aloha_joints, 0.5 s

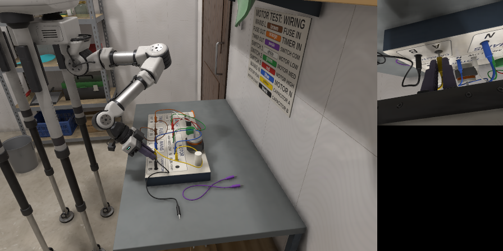R joints 11 97 113 124 -52 -99 -139, 537 -361 78, 70 -2 -72, 0 100 -2, 10. Torso joints 673. Base. Camera 595 -1120 636, 9 86 -50, 99 -11 -1
[0.184, 1.695, 1.976, 2.161, -0.903, -1.728, -2.428, 0.09, 0.673, 0.000, 0.000, 0.000]

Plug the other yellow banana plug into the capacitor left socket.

[0.194, 1.690, 1.999, 2.151, -0.893, -1.714, -2.441, 0.00, 0.671, 0.000, 0.000, 0.000]
